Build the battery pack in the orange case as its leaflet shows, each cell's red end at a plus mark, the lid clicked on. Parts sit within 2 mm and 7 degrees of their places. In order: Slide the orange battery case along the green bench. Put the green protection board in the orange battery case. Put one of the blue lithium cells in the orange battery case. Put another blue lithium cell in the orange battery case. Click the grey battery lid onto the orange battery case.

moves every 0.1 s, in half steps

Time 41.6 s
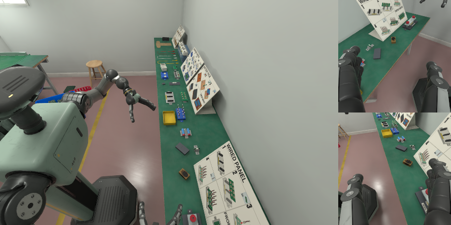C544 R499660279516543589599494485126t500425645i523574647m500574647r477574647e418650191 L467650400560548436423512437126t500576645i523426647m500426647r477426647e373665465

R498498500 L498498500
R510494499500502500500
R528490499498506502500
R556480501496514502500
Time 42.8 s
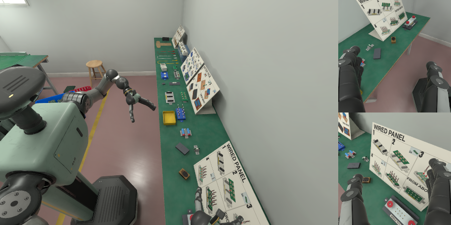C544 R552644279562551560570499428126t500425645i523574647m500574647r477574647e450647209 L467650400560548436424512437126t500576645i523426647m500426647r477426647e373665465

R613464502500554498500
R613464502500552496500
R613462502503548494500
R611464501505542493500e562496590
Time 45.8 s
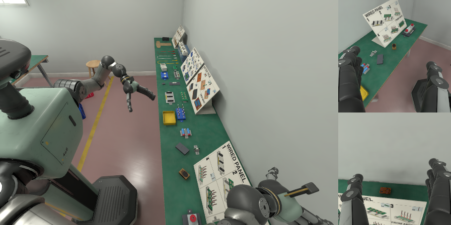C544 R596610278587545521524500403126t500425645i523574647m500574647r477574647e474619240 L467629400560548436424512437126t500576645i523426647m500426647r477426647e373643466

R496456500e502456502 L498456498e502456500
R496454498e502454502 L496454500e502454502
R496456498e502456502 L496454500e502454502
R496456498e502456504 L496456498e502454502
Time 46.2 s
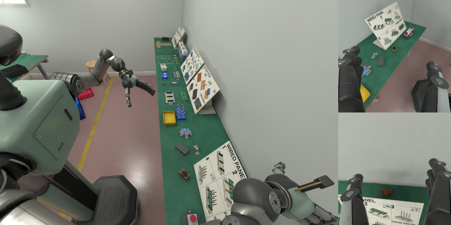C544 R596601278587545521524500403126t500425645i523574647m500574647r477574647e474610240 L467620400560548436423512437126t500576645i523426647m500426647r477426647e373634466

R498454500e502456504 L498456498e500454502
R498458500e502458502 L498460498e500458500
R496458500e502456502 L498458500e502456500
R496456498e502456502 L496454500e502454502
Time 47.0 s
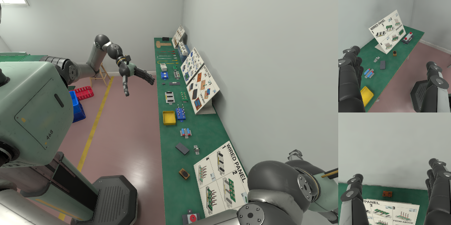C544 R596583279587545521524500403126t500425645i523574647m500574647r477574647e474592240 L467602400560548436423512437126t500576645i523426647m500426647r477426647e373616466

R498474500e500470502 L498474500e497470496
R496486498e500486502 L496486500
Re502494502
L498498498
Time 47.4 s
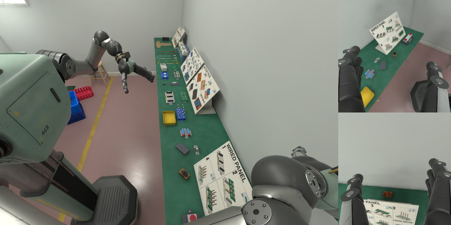C544 R596579279587545521524500403126t500425645i523574647m500574647r477574647e474588240 L467598400560548436423512437126t500576645i523426647m500426647r477426647e372613465

R498496498
hold
hold
B501501497
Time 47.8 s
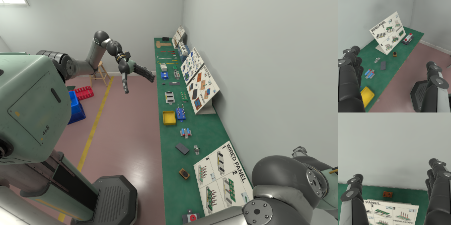C544 R596579278587545521524500403126t500425645i523574647m500574647r477574647e474588240 L468598400560548436423512437126t500576645i523426647m500426647r477426647e373613465

B505503489
B511507478
B517511467
B522513458
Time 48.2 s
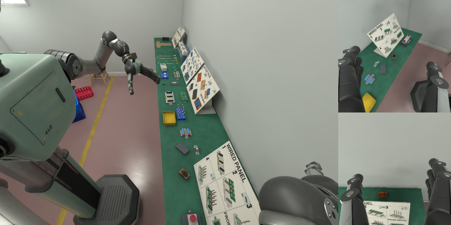C544 R596578265588545514516500401126t500425645i523574647m500574647r477574647e472588237 L477598396555548432419512443126t500576645i523426647m500426647r477426647e385612468

B526515449
B530518440
B534520432
B536521429
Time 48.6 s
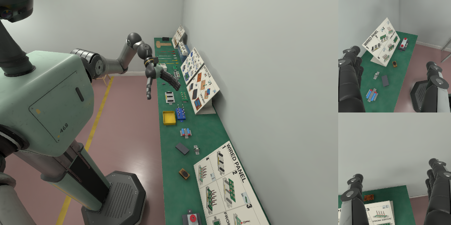C544 R594578233589545497497500400126t500425645i523574647m500574647r477574647e467588229 L502598384541548423410512459126t500576645i523426647m500426647r477426647e421613472

B538522423
B539522422
B540523421
B540523422
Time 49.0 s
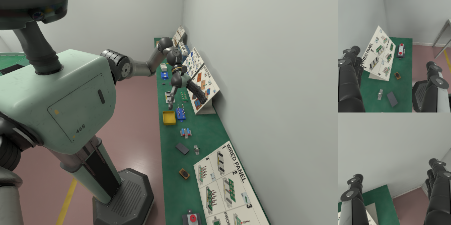C544 R584579199587545479477500403126t500425645i523574647m500574647r477574647e457588220 L525598366525548416403512478126t500576645i523426647m500426647r477426647e469613467

B539522422
B536520428
B533519434
B531518439
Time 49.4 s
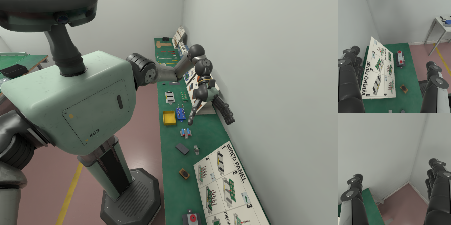C544 R563579162579545459454500411126t500425645i523574647m500574647r477574647e447588213 L546598337503548412401512503126t500576645i523426647m500426647r477426647e513613451

B526516449
B521513457
B516510467
B511507478
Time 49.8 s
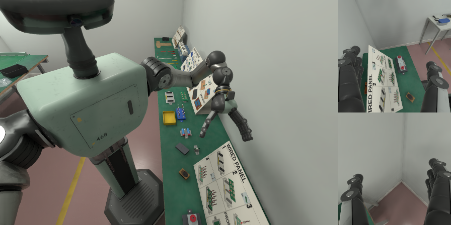C544 R551579146574545450444500417126t500425645i523574647m500574647r477574647e440588211 L555598322493548413402512514126t500576645i523426647m500426647r477426647e537613437

B505504489
hold
hold
hold
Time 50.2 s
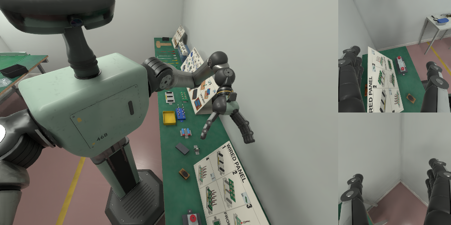C544 R548578145573545449443500418126t500425645i523574647m500574647r477574647e439588210 L554598321492548413402512516126t500576645i523426647m500426647r477426647e541613435

hold
hold
hold
hold
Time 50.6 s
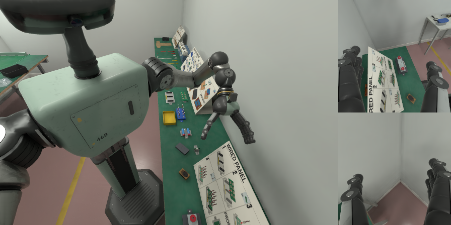C544 R549579144573545449443500418126t500425645i523574647m500574647r477574647e439588210 L555598321492548413402512516126t500576645i523426647m500426647r477426647e541613435

hold
hold
L498500504
L504514519t500496500i500504500m500504500r500504500e482504512
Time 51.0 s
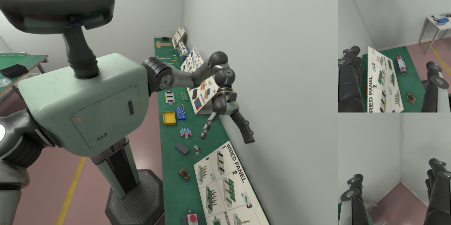C544 R549578144573545449443500418126t500425645i523574647m500574647r477574647e439588210 L555598322492548413402512516126t500576645i523426647m500426647r477426647e541613435

L514528536500500498500t500493500i500508500m500508500r500508500e461510525
L523546559500498496500t500490500i500510500m500510500r500510500e432510542
L529560578502498496500t500489500i500510500m500510500r500510500e417498554
L532570588502498496500t500491500i500510500m500510500r500510500e408478563
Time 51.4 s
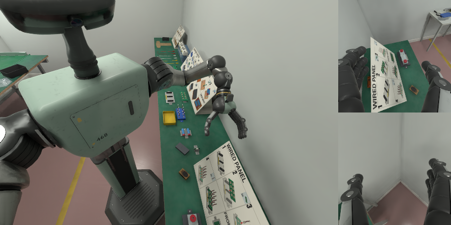C544 R549578145573545449443500418126t500425645i523574647m500574647r477574647e439588210 L561610335494548413402514515107t500564645i523439647m500439647r477439647e526615444

L535572591503498494500t500493500i500510500m500510500r500510500e419468555
L537572591t500494500i500511500m500511500r500511500e435480536
L540574589502498496500t500494500i500511500m500511500r500511500e451492520
L540574585505498495500t500493500i500511500m500511500r500511500
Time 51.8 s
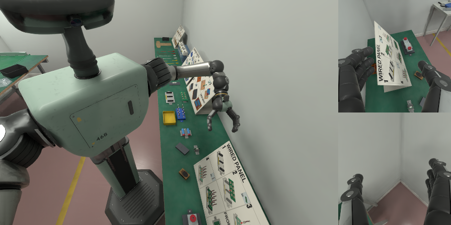C544 R549578145573545449443500418126t500425645i523574647m500574647r477574647e439588210 L570626355497549413402517513087t500557646i523452647m500452647r477452647e510611453

L539578581505498495500t500492499i500511500m500511500r500511500
L543584576503498494500t500491499i500505500m500505500r500505500
L546590566503498494500t500491500i500504500m500504500r500504500
L552596553505498495500t500490500
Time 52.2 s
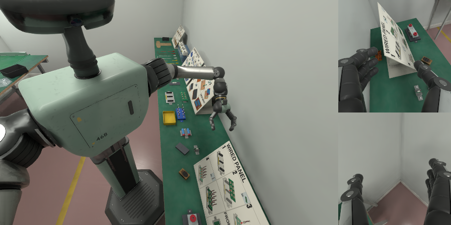C544 R549578145573545449443500418126t500425645i523574647m500574647r477574647e439588210 L579642369500550414403520512072t500549645i523459647m500459647r477459647e507610454

L556600539505498495500t500499500i500503500m500503500r500503500
L558600521503498494500t500490499i500508499m500508499r500508499
L559604509503496494500t500500499i500501500m500501500r500501500
L559602497505496495500t500497500
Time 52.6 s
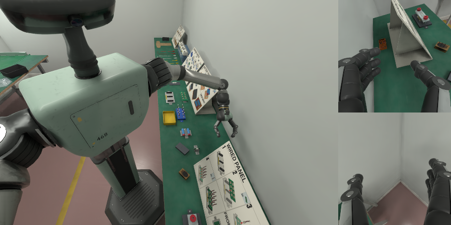C544 R549579145573545449443500418126t500425645i523574647m500574647r477574647e439588210 L594668375503552415404524511061t500542645i523463647m500463647r477463647e518609451

L558602489505498495500t500499500
L553596474503498492500
L549586462503496492500
L536568450
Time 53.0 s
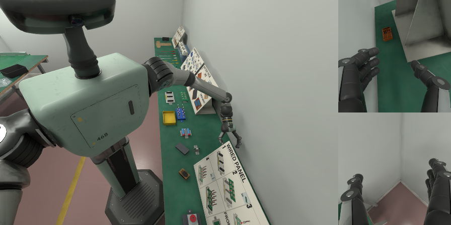C544 R549579145573545449443500418126t500425645i523574647m500574647r477574647e439588210 L604687370506553416404527511062t500541645i523462647m500462647r477462647e531614442

L525550443502498496500
L514536435
L509528429
L505524426500498498500
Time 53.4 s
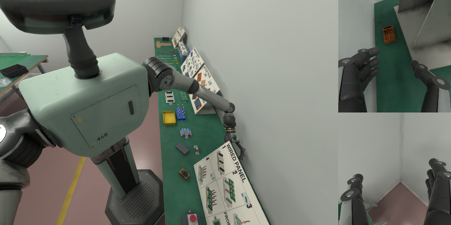C544 R549578145573545449443500418126t500425645i523574647m500574647r477574647e439588210 L609697354507554416405529510062t500541645i523462647m500462647r477462647e537621432

L505520428
L504518436502498498500
L502512448
L499504472
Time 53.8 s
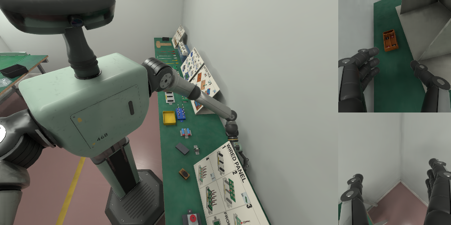C544 R549579144573545449443500418126t500425645i523574647m500574647r477574647e439588210 L611701342508555417405529510062t500541645i523462647m500462647r477462647e539626424

hold
hold
hold
hold
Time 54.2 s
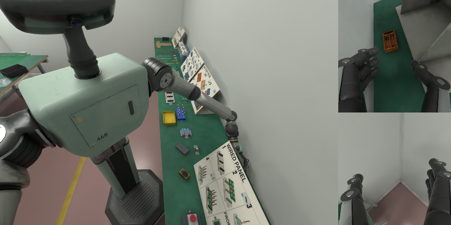C544 R549578145573545449443500418126t500425645i523574647m500574647r477574647e439588210 L611701341508555417405529510062t500541645i523462647m500462647r477462647e540627424

hold
L496496500
L494496501
hold
hold
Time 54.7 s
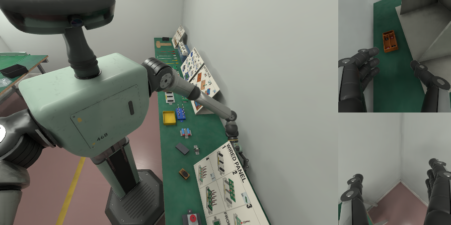C544 R549578145573545449443500418126t500425645i523574647m500574647r477574647e439588210 L610701342508555417405529510062t500541645i523462647m500462647r477462647e539627424

L498496500
hold
L499500488t500496500i500502500m500502500r500502500
L504506466500498498500t500495500i500503500m500503500r500503500
L511510445500496498500t500499500i500501500m500501500r500501500
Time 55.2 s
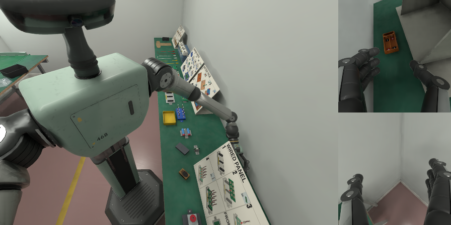C544 R549578145573545449443500418126t500425645i523574647m500574647r477574647e439588210 L611701340509555417405529510060t500540645i523462647m500462647r477462647e540628422

L514514431500494498500t500498500i500502500m500502500r500502500
L513516423t500499500i500501500m500501500r500501500
L509520423500498500500
L509518429
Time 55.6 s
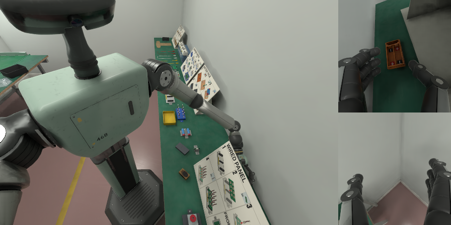C544 R549579144573545449443500418126t500425645i523574647m500574647r477574647e439588210 L615706322511554417405530507056t500538645i523464647m500464647r477464647e543633410

L505516442
L503508460
L500502482
L498498498
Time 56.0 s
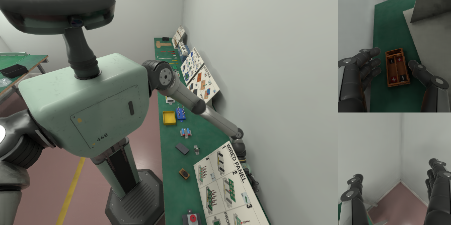C544 R549579144573545449443500418126t500425645i523574647m500574647r477574647e439588210 L616708313512554417405530507056t500538645i523464647m500464647r477464647e545635402

hold
hold
hold
L499508492
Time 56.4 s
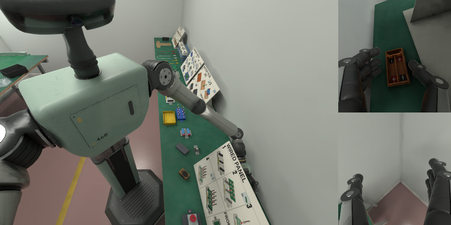C544 R549578145573545449443500418126t500425645i523574647m500574647r477574647e439588210 L616709313512555417405530506056t500538645i523464647m500464647r477464647e545635402

L500518484
L498520484
L499514490
hold
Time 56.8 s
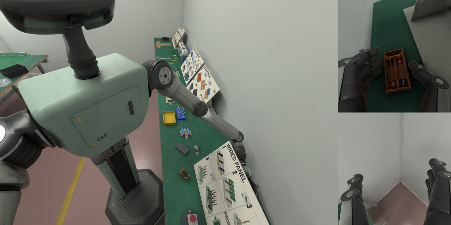C544 R549578145573545449443500418126t500425645i523574647m500574647r477574647e439588210 L616712310511554417405530507055t500537645i523464647m500464647r477464647e547635397

Lt500499501i500502500m500502500r500502500
Lt500495501i500506500m500506500r500506500
Lt500492501i500509500m500509500r500509500
Lt500495500i500506500m500506500r500506500
